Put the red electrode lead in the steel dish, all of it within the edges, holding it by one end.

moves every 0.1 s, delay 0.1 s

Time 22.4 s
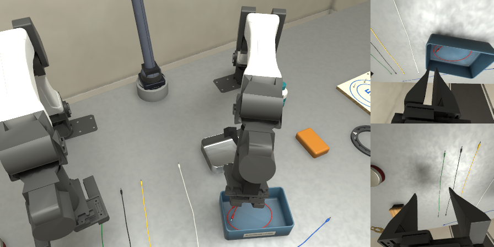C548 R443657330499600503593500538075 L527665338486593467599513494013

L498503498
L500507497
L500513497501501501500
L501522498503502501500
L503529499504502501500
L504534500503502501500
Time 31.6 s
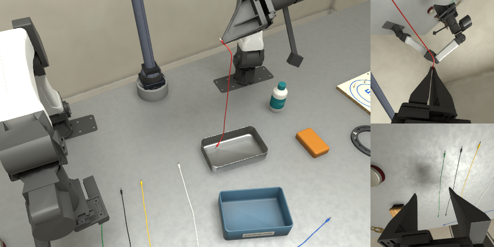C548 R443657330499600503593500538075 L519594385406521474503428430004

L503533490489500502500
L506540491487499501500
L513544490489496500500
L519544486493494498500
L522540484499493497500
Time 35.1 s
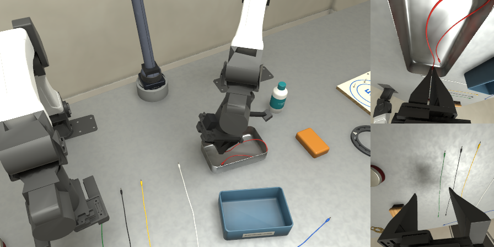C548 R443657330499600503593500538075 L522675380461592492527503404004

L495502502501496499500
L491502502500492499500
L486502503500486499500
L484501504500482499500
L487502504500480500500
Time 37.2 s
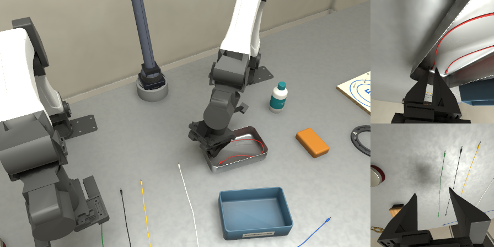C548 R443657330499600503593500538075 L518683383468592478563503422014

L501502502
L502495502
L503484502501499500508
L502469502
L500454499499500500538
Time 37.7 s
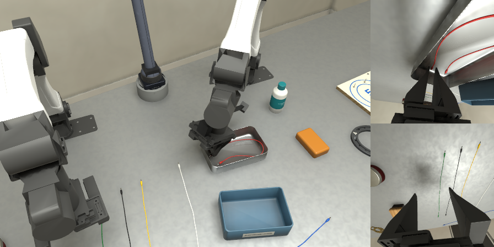C548 R443657330499600503593500538075 L519681384468592478563503422018

L500443497
L502440497499500500531
L502447499
L502459501500500500500
L502474502
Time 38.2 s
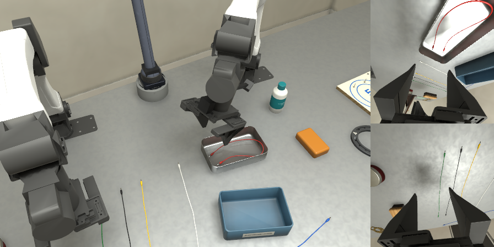C548 R443657330499600503593500538075 L519660383468592478563503422075

hold
hold
L500496499
hold
hold
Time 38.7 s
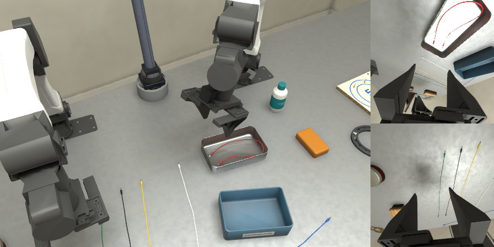C548 R443657330499600503593500538075 L519654384469592478563503422075

hold
hold
hold
hold
hold
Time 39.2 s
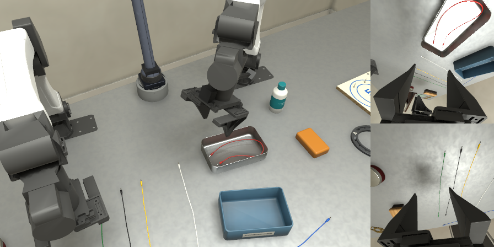C548 R443657330499600503593500538075 L519654384469592478563503422075

hold
hold
hold
hold
hold
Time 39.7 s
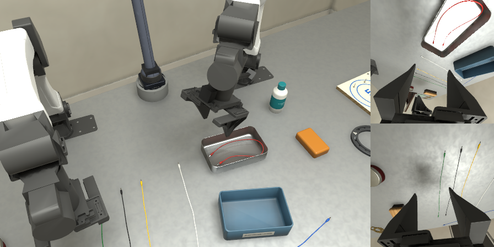C548 R443657330499600503593500538075 L519654384469592478563503422075

hold
hold
hold
hold
hold
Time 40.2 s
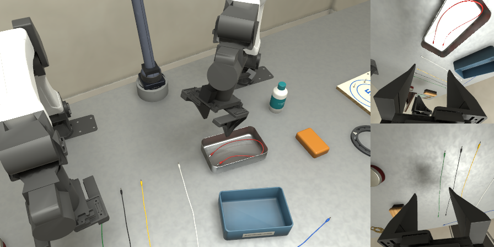C548 R443657330499600503593500538075 L519654384469592478563503422075

hold
hold
hold
hold
hold
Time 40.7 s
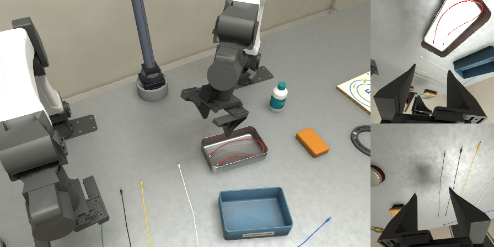C548 R443657330499600503593500538075 L519654384469592478563503422075

done
